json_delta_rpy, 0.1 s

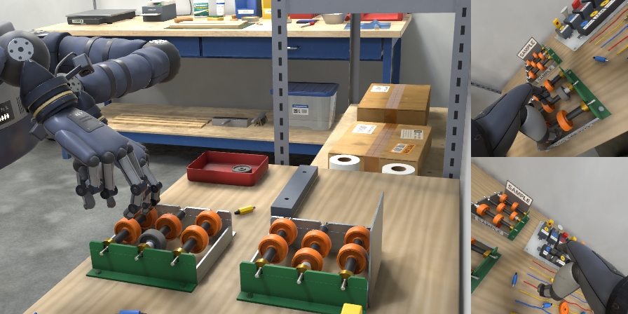R 487 -372 203, -1 0 -100, 97 -24 -1, 54, tips 14 12 124, 24 80 125, 6 82 125, -10 40 66, -21 39 60. L 419 -146 100, 2 10 -100, -99 16 0, 58, tips 14 -10 125, 24 -83 125, 6 -83 126, -10 -41 63, -22 -40 57. Base. Camera 805 -1070 523, -19 92 -33, 98 18 -4

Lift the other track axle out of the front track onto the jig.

{"right": {"grip": 0.57}, "left": {"position": {"x": 15.3, "y": -1.6, "z": 1.1}, "rotation": {"roll": 1.3, "pitch": -0.3, "yaw": 0.2}}}
